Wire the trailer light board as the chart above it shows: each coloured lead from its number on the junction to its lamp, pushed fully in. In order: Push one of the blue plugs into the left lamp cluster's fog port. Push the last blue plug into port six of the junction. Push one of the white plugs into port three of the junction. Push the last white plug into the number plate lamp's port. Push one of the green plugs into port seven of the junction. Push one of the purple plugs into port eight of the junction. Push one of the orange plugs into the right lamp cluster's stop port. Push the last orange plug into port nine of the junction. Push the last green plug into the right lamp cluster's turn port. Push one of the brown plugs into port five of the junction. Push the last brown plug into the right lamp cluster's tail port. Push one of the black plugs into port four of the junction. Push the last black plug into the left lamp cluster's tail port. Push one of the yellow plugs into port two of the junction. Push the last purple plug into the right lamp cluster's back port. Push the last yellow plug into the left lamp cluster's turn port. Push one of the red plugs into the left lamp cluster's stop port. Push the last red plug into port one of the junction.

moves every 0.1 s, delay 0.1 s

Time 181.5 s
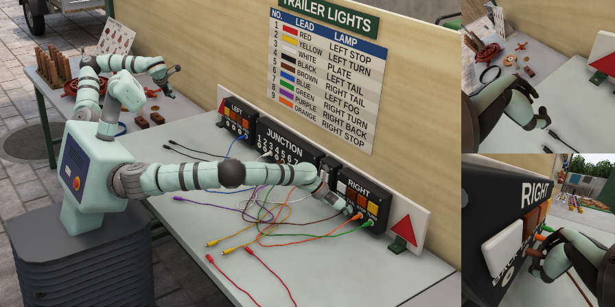C530 R599767616550582528554497416001t514530589i515548591m505538552e499711592 L438731774544590493538474411012t515478590i514443591m505463562e355692770

R503497507
R504497507
R504498507
hold
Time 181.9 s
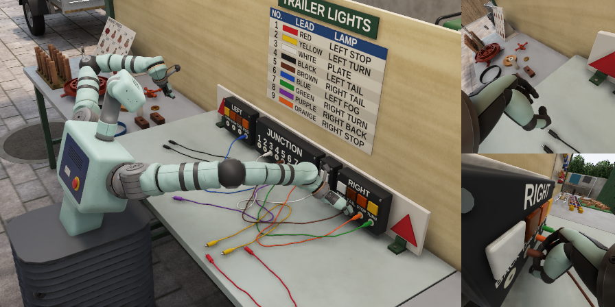C530 R600767616550582528554497416001t512530589i515548591m505538552e499712593 L438731774544590493538474411012t515478590i514443591m505463562e355692770

R501497505
R498497503
R497497502
R497497502
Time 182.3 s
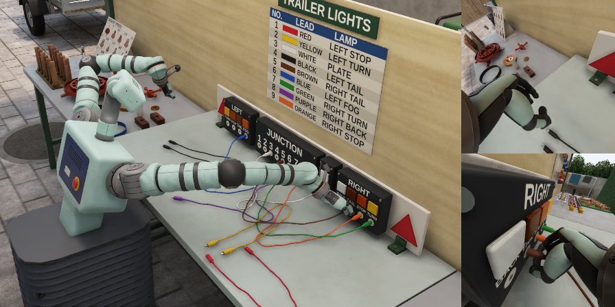C530 R599767616550582528554497416001t513530589i515548591m505538552e499712593 L438731774544590493538474411012t515478590i514443591m505463562e355692770

R497496503
hold
hold
R498497500500500500500
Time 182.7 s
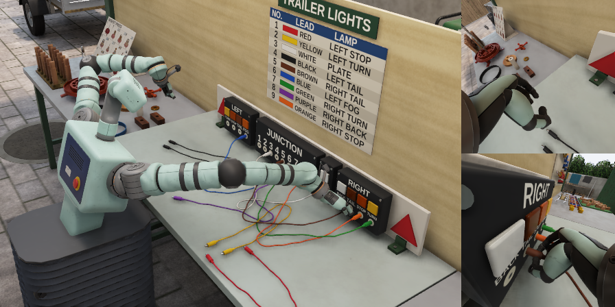C530 R599767616550582528554497416001t514530590i515548591m505538552e499712592 L438731774543590493538474411012t515478590i514443591m505463562e355692770

hold
R498497501
hold
R498498500
